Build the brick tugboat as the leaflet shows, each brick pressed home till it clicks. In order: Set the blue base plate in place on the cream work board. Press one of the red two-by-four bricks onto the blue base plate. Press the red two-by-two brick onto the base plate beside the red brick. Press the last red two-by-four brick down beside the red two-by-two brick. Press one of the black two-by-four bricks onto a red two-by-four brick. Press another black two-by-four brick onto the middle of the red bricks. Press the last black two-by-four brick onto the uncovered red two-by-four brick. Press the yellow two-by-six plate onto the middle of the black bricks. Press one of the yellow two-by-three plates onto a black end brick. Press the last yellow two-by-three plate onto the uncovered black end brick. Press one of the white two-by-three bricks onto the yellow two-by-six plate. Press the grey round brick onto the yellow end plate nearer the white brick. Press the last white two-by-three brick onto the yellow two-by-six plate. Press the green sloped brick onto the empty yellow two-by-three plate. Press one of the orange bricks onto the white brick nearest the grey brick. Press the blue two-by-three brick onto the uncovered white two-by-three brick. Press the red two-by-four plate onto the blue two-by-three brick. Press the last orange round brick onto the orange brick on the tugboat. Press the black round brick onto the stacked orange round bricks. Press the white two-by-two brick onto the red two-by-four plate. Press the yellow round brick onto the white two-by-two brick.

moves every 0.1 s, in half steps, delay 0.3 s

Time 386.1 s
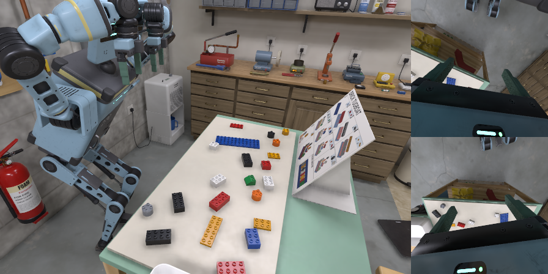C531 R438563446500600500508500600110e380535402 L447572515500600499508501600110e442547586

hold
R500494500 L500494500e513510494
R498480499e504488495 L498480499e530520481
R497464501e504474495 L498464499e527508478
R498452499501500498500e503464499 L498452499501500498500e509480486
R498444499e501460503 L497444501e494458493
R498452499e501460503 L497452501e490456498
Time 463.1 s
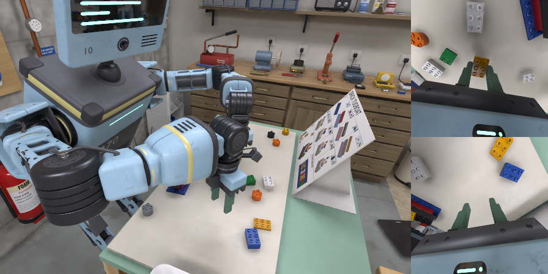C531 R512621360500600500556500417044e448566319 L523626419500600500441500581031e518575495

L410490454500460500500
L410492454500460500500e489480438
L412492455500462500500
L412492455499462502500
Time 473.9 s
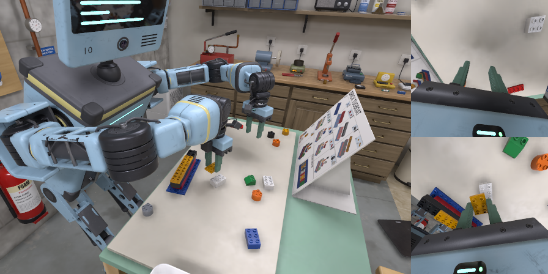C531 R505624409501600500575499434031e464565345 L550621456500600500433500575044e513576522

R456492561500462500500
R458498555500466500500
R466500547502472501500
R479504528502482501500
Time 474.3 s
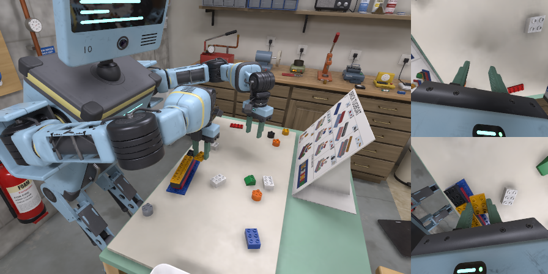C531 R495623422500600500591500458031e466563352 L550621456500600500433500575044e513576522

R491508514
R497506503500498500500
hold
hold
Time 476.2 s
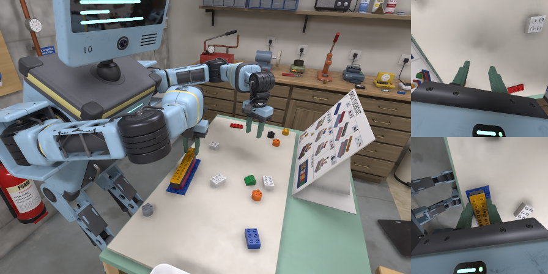C531 R488626430500600500597500474031e468565356 L550621456500600500433500575044e513575523

R500524500
R500532500
R500538500
R500540500
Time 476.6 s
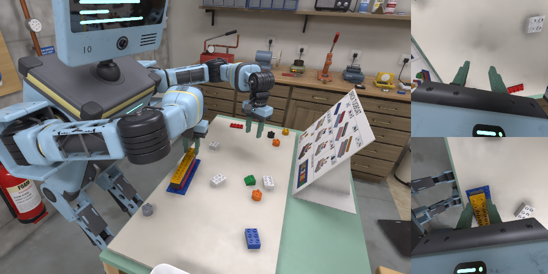C531 R488626430500600500597500474031e468565356 L549620456500600500433500575044e513575522

hold
hold
hold
hold
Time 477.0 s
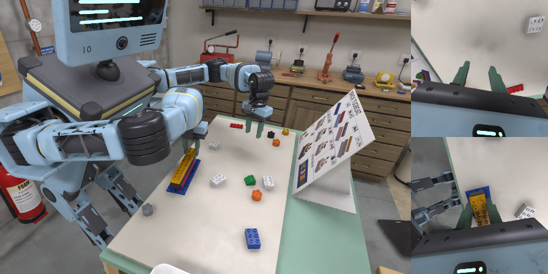C531 R488628430501600500596500474031e468566356 L549620456500600500433500575044e513576522

hold
R500518500
R500510500
R500506500
R500502500499500502510
R502502501499500502506
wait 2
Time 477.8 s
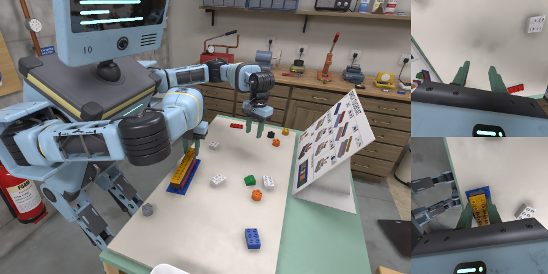C531 R488628430500600500597500474031e468566356 L550621456500600500433500575044e513576523

hold
R500494500
R500488500
hold
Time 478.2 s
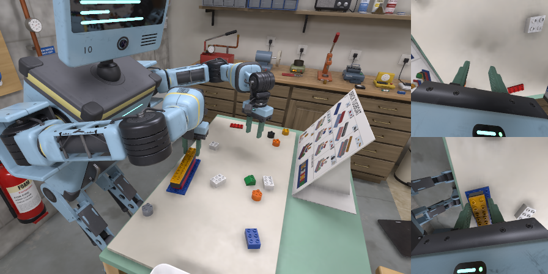C531 R488628430499600500597501474037e468566356 L550620456500600500433500575044e513575523

hold
R498500499500500500463
hold
R500500500
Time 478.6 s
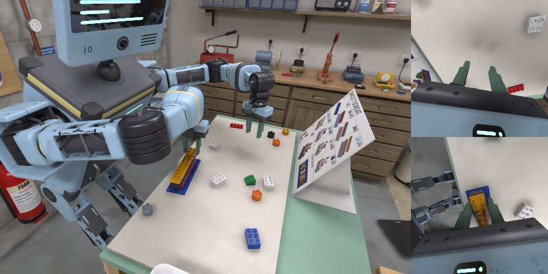C531 R488626430500600500597500474037e468565356 L550621456500600500433500575044e513575523

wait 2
R500500500
hold
R500502500
R500506500
R501504498
R499502497
R496502499
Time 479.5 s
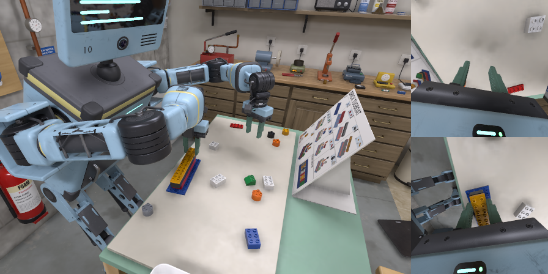C531 R488626430500600500597500474031e468565356 L550621456500600500433500575044e513575523

R494504500
R498504499
R501504498
R503512499
R500522500
R500528500
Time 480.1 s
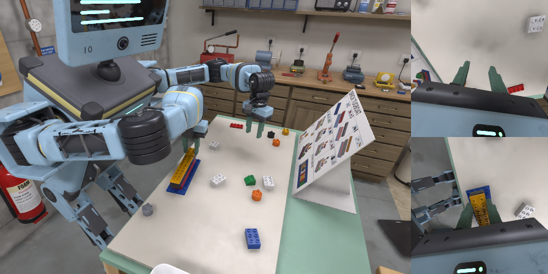C531 R488626430500600500597500474031e468565356 L550621456500600500433500575044e513575523

R500530500
R500530500
hold
hold
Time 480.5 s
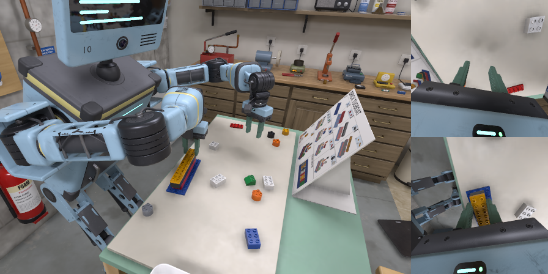C531 R488628430500600500596500474031e468566356 L549620456500600500433500575044e513575522

R500520500
R500510500
R500506500
R501502498500498500513
hold
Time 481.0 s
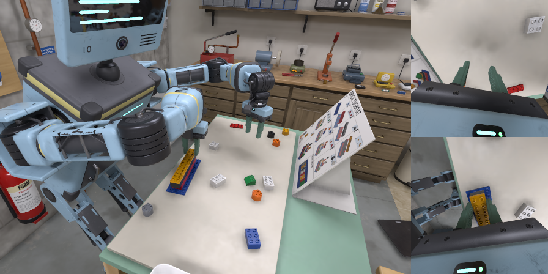C531 R488628430500600500596500474031e468566356 L549621456500600500433500575044e513576522

hold
hold
R500498500
R498488495
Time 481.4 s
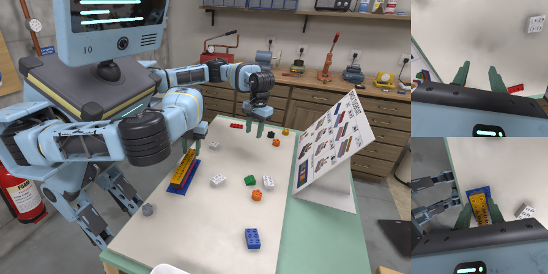C531 R488628429500600500597500475044e468566356 L550621456500600500433500575044e513576523

R493478485 L499502497
R482478457500498500500e481480454 L490502486
R469482429499496502500 L477504470
R461488409499496502500 L460508447
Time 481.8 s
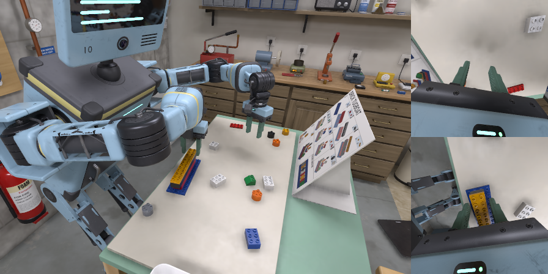C531 R487625428500600500597500475044e467565354 L550621456500600500433500575044e513575522

R460492402500494500500 L448510427e513492454
R458496401500494500500 L441512418
R456498400500494500500 L439512418
R456498400499494502500 L439514418
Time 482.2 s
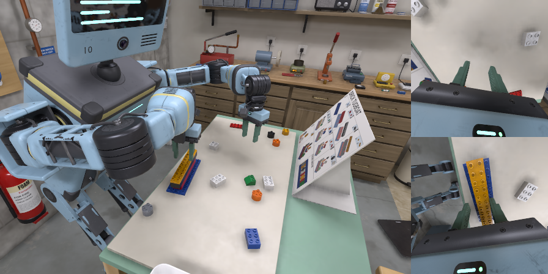C531 R480622410500600500598500478044e460562336 L542622445500600500433500575044e515575516

R457496403499494502500 L439512418500502500500
R458496401e413506423 L437514417
R458496401499496502500e404506426 L439514418
R458496401497494501500e398512435 L441512418e497496422
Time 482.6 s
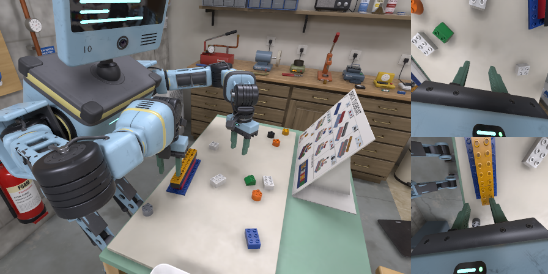C531 R471622388500600501598500482044e445564316 L529625427500600500434500575044e518575502

R458496401498494499500e394520441 L443510423
R457496403500494500500e388522450 L456508441
R459496408499494502500e391520460 L472506462
R468496431 L485504482
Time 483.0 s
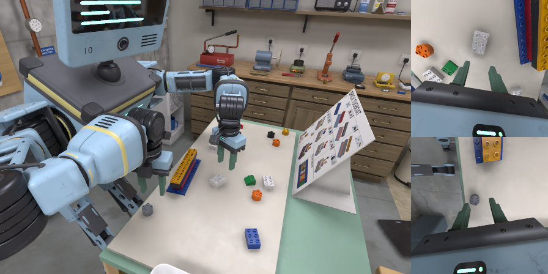C531 R462621367500600500599500486044e422567301 L517627409500600500434500575044e518575485

R481498454499498502500
R491500478
hold
R500500500498500499500
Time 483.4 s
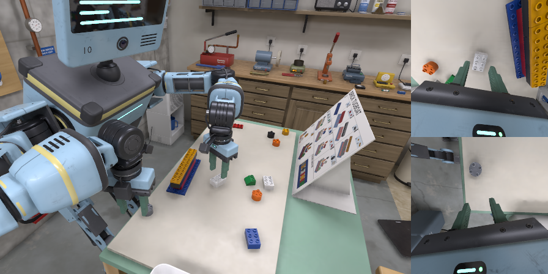C531 R455620351500600500599500489044e404571294 L512628403500600500434500575044e517575480

hold
hold
L502508501
L504518501
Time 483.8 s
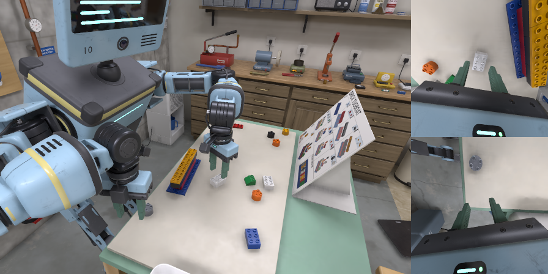C531 R455620350500600500599500490044e403571294 L513628403500600500434500575044e517575480

L504530501502498501500
L502536501
L500534500
L499528502
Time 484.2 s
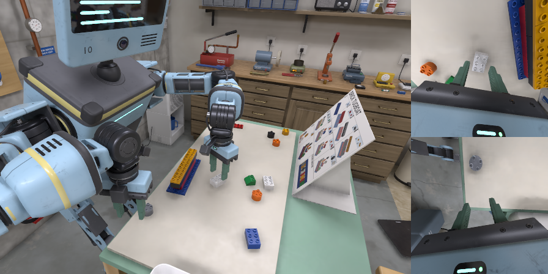C531 R455620350500600500599500490044e403571294 L513632404500600500434499575044e517577480

L502518501
L502510501
hold
hold
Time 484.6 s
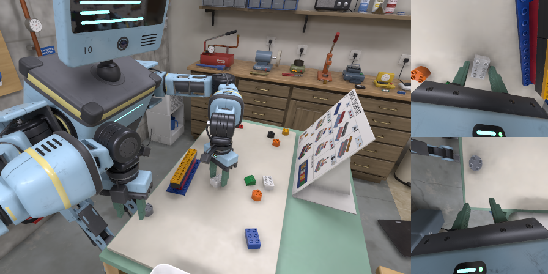C531 R455620350500600500599500490044e403571294 L513638404500600501433499575044e517580480

L498500499500500500460
L500500500500500500460
L500500500500500500460
L500500500500500500469
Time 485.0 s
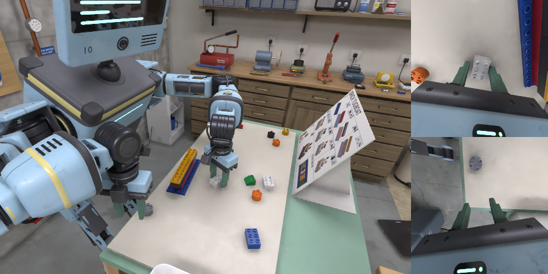C531 R455620350500600500599500490044e403571294 L513638404500600501433499575043e517581480

L500498500
L498484499
L496468500500498500500
L482458502500490500500
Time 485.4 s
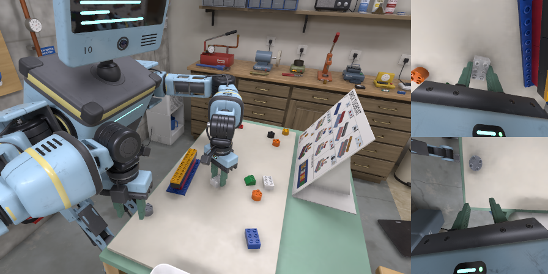C531 R455620350500600500599500490044e403571294 L513638404500600501434499575031e517581480

L466454505500482500500
L450460507500474500500
L440470507500468500500
L435476508500466500500
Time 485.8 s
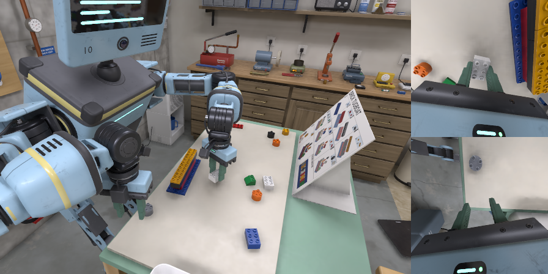C531 R455620350500600500599500490044e403571294 L509630404500600501428499570031e517576480

L435476508500466500500
L435476508500464500500
L435480508500466500500
L444486507501470503500e494478487
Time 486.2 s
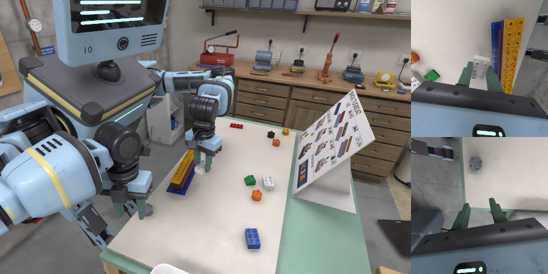C531 R455620350500600500599500490044e403571294 L496624406500600500413500550031e517572479

L456494505501474503500
L473502503500484500500
L487506500
hold
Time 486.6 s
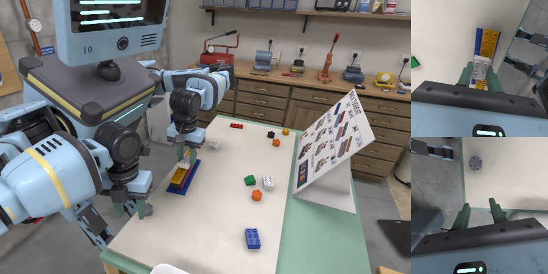C531 R455620350500600500599500490044e403571294 L484621407499600501404499529031e515568476

hold
hold
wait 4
L499504502500498500500
L501508503500496500500
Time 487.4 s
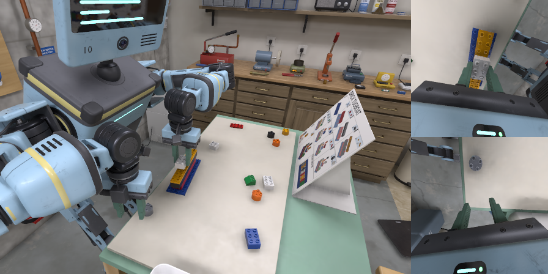C531 R455620350500600500599500490044e403571294 L482622407500600500404500527031e515568476

L501510503
L499510502500498500500
L500512500
L500512500
L504506500
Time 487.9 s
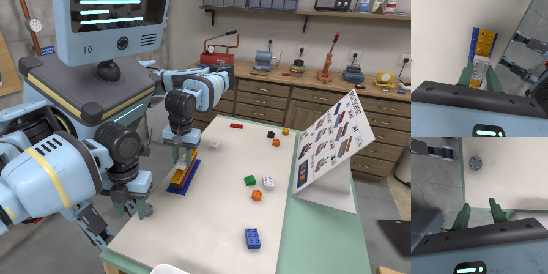C531 R455620350500600500599500490044e403571294 L482623407500600500403500525031e515569476

L504504500
L501504498
L497506497
L497514497
